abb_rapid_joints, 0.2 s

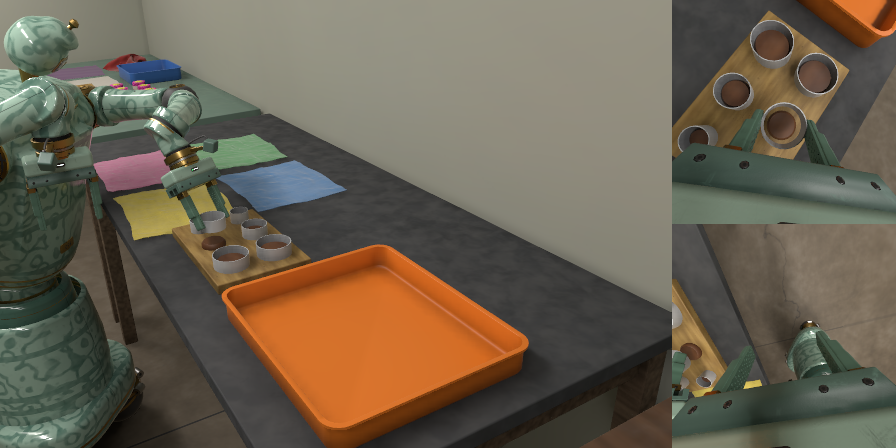R joints 153 74 -106 123 -116 132 -126, 432 -340 163, 0 -1 -100, -80 -61 0, 86. L joints 116 -8 -88 71 -135 89 -153, 626 -155 83, 44 -23 -87, -47 -88 -1, 57. Torso joints 125. Base. Camera 1096 -1289 606, -16 90 -41, 99 16 -4
T_ROB_R: MoveAbsJ [152.7,74.1,-105.8,123.0,-115.6,132.3,-125.6], vmax, fine, tool0;
T_ROB_R: g_MoveTo 85.5;
T_ROB_L: MoveAbsJ [115.9,-7.9,-88.2,70.7,-135.0,88.5,-152.8], vmax, fine, tool0;
T_ROB_L: g_MoveTo 56.8;
Set_torso [124.5];
Set_base [0.0,0.0,0.0];

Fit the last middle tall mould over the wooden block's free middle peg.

T_ROB_L: MoveAbsJ [115.1,-7.8,-88.6,71.0,-135.4,87.6,-152.2], vmax, fine, tool0;
T_ROB_L: g_MoveTo 55.2;
Set_base [0.0,0.1,0.0];
